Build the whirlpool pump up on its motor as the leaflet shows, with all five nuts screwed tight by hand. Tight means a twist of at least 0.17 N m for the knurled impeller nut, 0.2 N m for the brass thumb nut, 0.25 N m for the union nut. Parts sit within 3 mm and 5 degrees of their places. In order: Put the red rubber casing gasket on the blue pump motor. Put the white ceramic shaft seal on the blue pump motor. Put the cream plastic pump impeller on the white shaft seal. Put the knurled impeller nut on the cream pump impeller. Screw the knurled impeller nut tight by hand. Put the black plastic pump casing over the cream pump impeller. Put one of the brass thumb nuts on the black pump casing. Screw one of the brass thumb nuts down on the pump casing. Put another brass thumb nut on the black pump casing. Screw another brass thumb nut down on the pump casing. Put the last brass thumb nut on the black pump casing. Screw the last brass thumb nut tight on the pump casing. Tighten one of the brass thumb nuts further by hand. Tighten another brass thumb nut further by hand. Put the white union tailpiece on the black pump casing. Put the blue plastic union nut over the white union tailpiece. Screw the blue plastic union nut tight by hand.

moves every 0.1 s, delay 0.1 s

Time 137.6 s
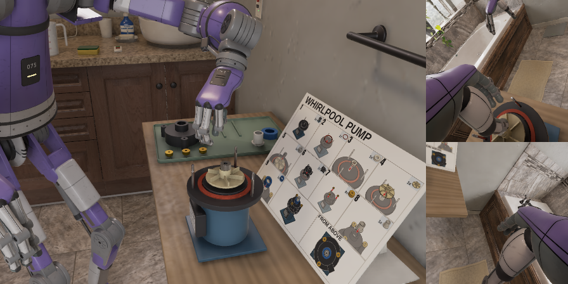C527 R426592356500600500588500453096t515488623i521606624m504606625r487607622e352586395 L500583427500600500543500590028t516475624i524432625m506432625r490460566e490540516

B505490506
hold
hold
hold
hold
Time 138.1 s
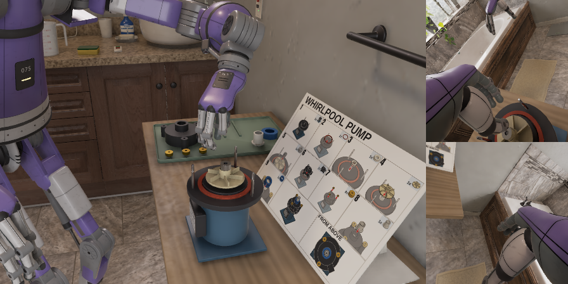C527 R429592351500600500589500455096t515488623i521606624m504606625r487607622e354586388 L501584424500600500541500591028t516475624i524432625m506432625r490460566e489540513

hold
L498494509500495500500t499504500i500496500m500496500
L496489521500490500500t499509500i500491500m500491500
L493491536500486500500t500514500i500486500m500486500
L490498545500483500500t500511500
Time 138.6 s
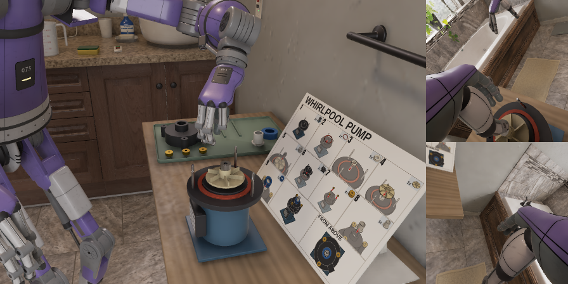C527 R429592351500600500589500455096t515488623i521606624m504606625r487607622e354586388 L501581427500600500535500594036t515478624i524428625m506427625r490460566e489539518

L489504550500481500500
L489506551500480500500
L489509549500481501500
L490510549500481501500
L490512549500482500500
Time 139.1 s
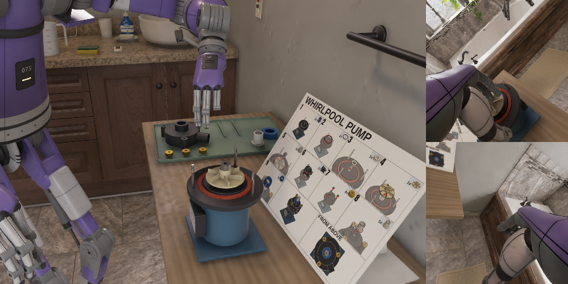C527 R429592351500600500589500455096t515488623i521606624m504606625r487607622e354587388 L495583452500600500503500600057t515489624i524417625m506417625r490460566e480537547

L490513550501481500500
L489513550501481501500
L490513549500481501500
L490515549500481500500
L489516549500481500500
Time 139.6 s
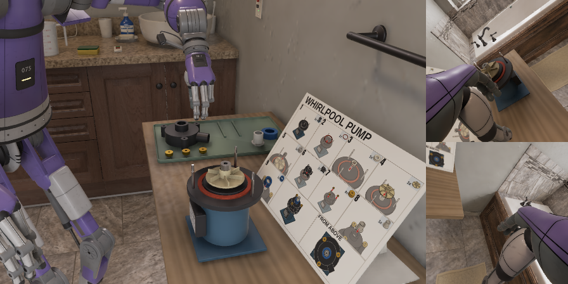C527 R429592351500600500589500455096t515488623i521606624m504606625r487607622e354587388 L490589477500600500470500595057t515489624i524417625m506417625r490460566e462528570

L490515548500481500500
L490516549500481500500
L490517549501480500500e468475514
L489518548501480501500e468481513
L490518547500480500500e469487510
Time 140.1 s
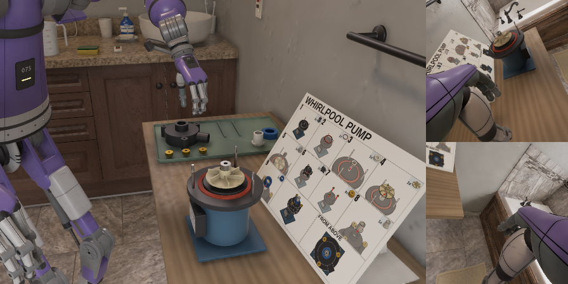C527 R429592351500600500589500455096t515488623i521606624m504606625r487607622e354586388 L485597502500600500440500580057t515489624i524417625m506417625r490460566e445512581

L490519547500481500500e469492509
L491519546500482500500e468498509
L491520546500481500500
L490522546501481500500
L490523545501481500500
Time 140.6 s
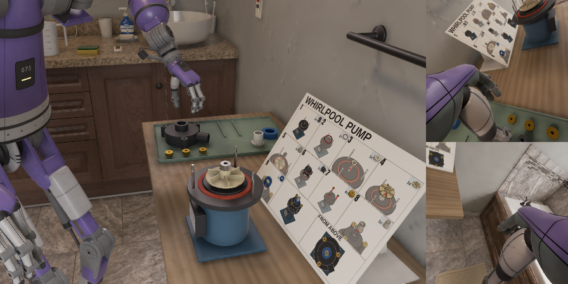C527 R429592351500600500589500455096t515488623i521606624m504606625r487607622e354586389 L479607526500600500416501555057t515489624i524417625m506417625r490460566e428509586

L491525543500481500500
L492526539500482500500
L494525530500485500500
L496522519500489501500
L498514509500494500500
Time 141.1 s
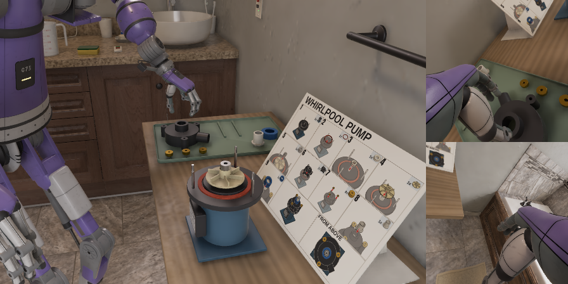C527 R429592351500600500589500455096t515488623i521606624m504606625r487607622e354586389 L475619546500600500403501526057t515489624i524417625m506417625r490460566e413517588

L499505503501498500500
hold
hold
L500509497
L499519497e522507499
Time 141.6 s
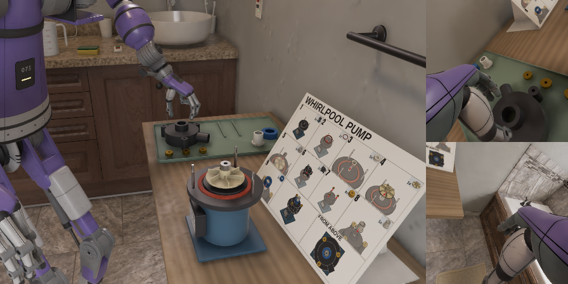C527 R429592351500600500589500455096t515488623i521606624m504606625r487607622e354586389 L474623548500600500402500521057t515489624i524417625m506417625r490460566e412520588

L499522498e548495497
L499521499e557491494
L500514497e538497494
Le518500496
L500501500500499500500
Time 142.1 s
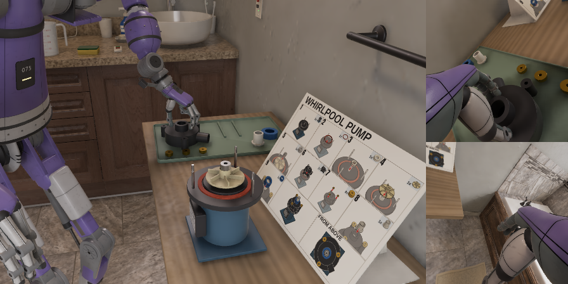C527 R429592351500600500589500455096t515488623i521606624m504606625r487607622e354586389 L474632547500600500402500521057t515489624i524417625m506417625r490460566e430520586

Lt500496500i500503500m500502500
Lt500493500i500506500m500505500
hold
Lt500495500i500505500m500505500
Lt500496500i500505500m500505500
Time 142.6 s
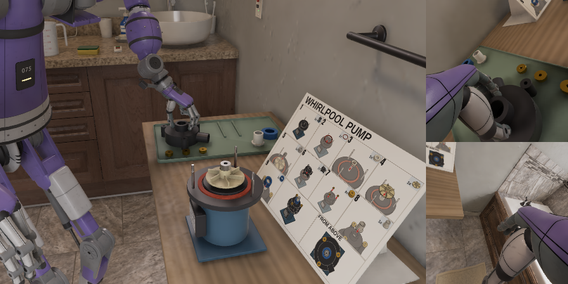C527 R429592351500600500589500455096t515488623i521606624m504606625r487607622e354587388 L474632547500600500402500520047t515484625i524422625m506421625r490460566e431520586

Lt500501500m500505500
Li500499500m500505500
Lt500494499i500502500m500502499
Lt501480496i499509499m500508497r500500498
Lt503468491i498515497m500514495r500500497
L500499500t503465489i498517496m500517494
